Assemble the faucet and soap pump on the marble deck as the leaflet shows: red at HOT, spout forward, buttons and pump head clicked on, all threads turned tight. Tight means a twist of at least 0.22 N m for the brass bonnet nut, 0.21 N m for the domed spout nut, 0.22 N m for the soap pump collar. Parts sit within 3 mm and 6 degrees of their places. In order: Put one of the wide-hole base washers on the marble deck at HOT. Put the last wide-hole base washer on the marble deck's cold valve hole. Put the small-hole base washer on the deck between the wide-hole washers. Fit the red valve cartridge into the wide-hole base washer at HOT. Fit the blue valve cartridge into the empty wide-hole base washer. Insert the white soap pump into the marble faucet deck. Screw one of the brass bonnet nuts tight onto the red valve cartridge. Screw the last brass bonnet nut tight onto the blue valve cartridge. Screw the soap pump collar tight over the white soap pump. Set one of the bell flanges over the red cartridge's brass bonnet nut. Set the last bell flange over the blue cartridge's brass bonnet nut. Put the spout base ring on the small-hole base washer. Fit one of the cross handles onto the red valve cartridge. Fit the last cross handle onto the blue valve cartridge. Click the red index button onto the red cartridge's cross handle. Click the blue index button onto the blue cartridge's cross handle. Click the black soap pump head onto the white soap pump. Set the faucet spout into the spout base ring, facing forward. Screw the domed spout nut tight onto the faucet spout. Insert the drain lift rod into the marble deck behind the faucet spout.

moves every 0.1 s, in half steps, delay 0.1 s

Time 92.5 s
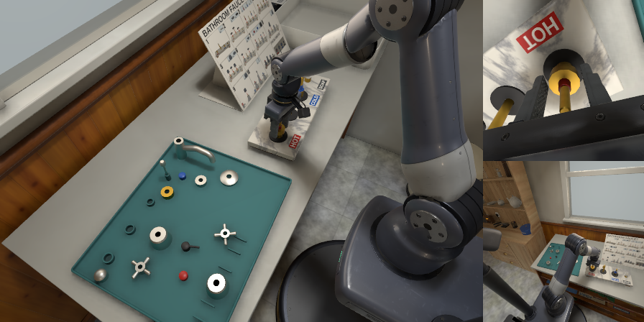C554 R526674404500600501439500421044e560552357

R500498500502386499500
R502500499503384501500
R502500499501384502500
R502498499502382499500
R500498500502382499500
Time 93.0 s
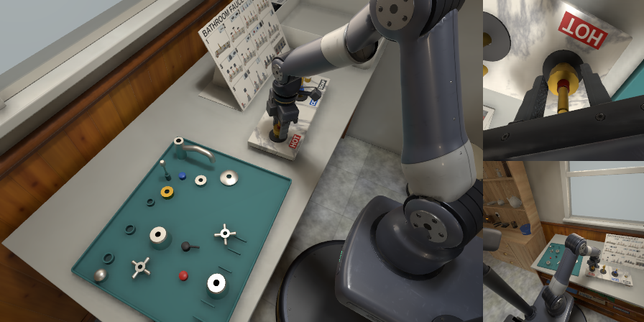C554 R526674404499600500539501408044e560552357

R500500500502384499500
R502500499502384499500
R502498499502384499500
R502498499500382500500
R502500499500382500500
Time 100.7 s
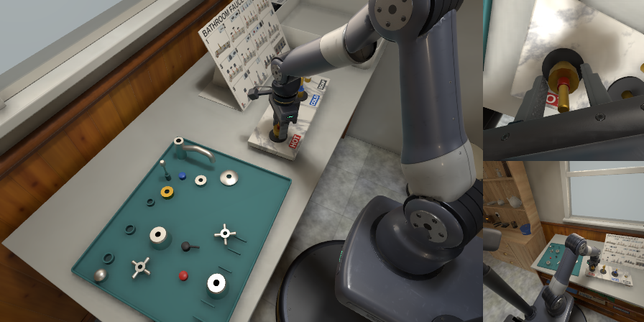C554 R525674404499600500464500593044e560553357

R502500499502384499500
R501500502502384499500
R500498500502382499500
R502498499502382499500
R502498499502390499460
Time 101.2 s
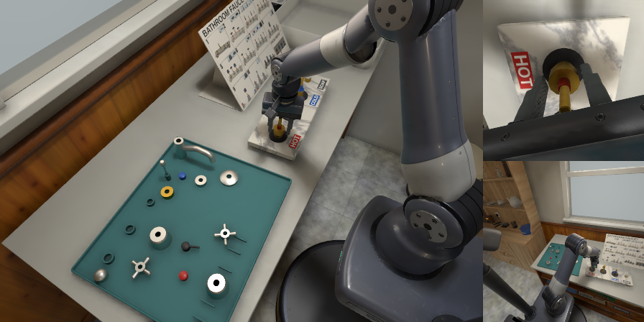C554 R525674404500600500400500509044e560553357

R502500499500432500460
R500500500500476500460
hold
hold
hold
R503500498500548500500
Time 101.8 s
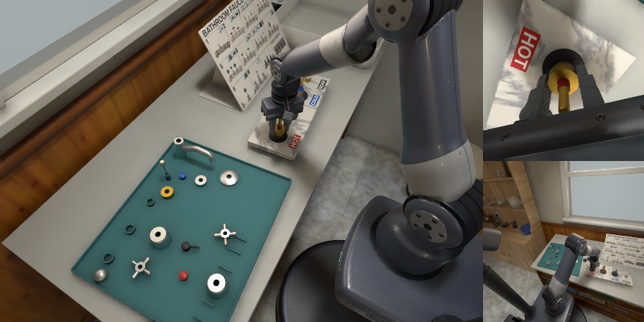C554 R525674404500600500405500467034e560553357

R503500498498592501500
R502500499498608501500
R502500499498610501500
R502500499499610503500
R502500499499608503500
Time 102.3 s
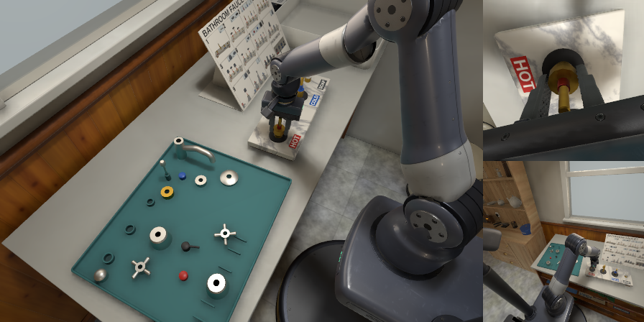C554 R525674404500600501409500541034e559553357

R502500499499610503500
R502500499499608503500
R502500499498608501500
R502500499498610501500
R502500499498610501500
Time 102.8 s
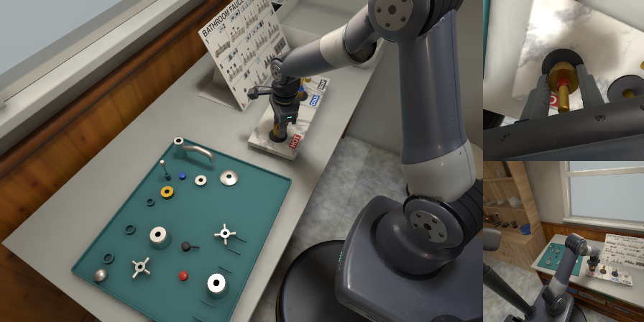C554 R525674404500600501488499599034e560552357

R502500499498608501500
R502500499497608502500
R502500499498608504500
R502500499498610504500
R502500499497608502500
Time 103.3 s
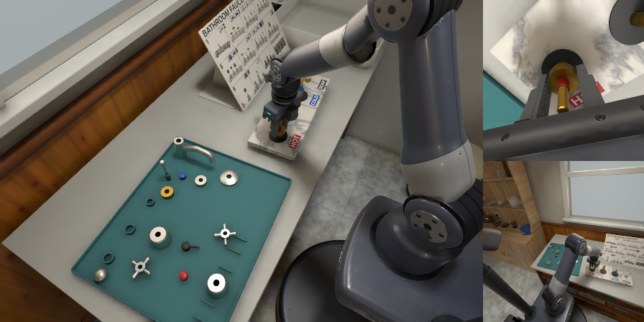C554 R525674404500600501579499561034e560552357

R503500501497608502500
R503500501499606503500
R503500501499590503500
R503500501499568503500
R503500501499546503500
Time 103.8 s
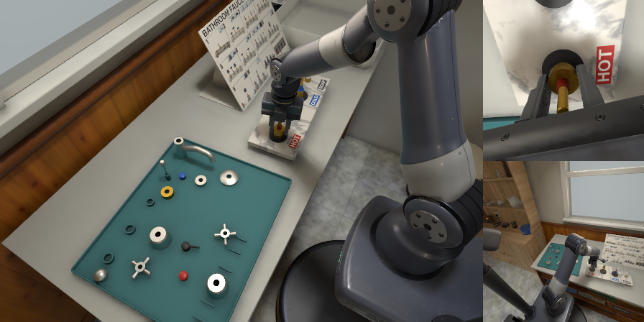C554 R525675404500600500595500470034e559553357

R503500501501530502500
R503500501501524502500
R503500501501522502500
R503500501501522502500
R503500501501522502500
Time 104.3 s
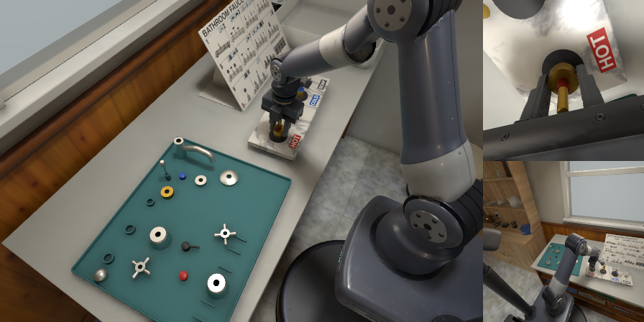C554 R525675404500600500581500441034e560553357

R503500501501522502500
R503500501500524500500
R503500501500524500500
R503500501501522502500
R503500501501516502500
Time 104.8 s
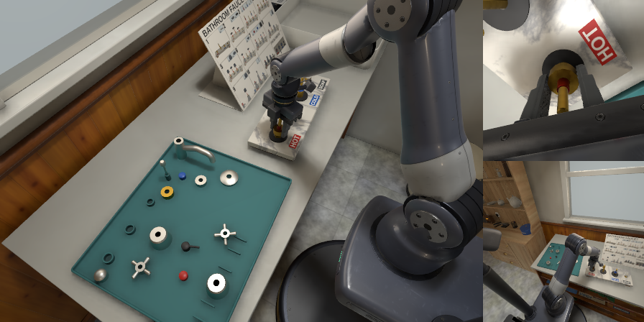C554 R525675404500600500567500425034e559553357

R502498499500494500500
R502498499500490500500
hold
hold
hold
R502498499500508500500
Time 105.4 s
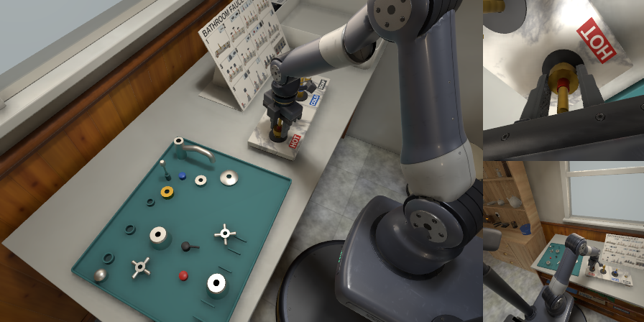C554 R525675404500600500565500424034e560553357

R502498499500516500500
R502498499500514500500
hold
hold
hold
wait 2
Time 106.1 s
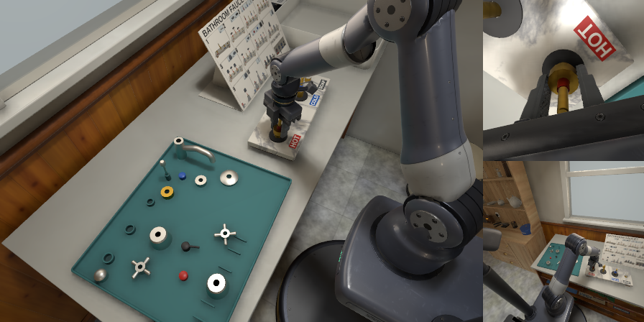C554 R525675404500600500559500419034e559553357

hold
hold
R502498499500506500500
R502498499500510500500
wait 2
R502498499500504500514
hold
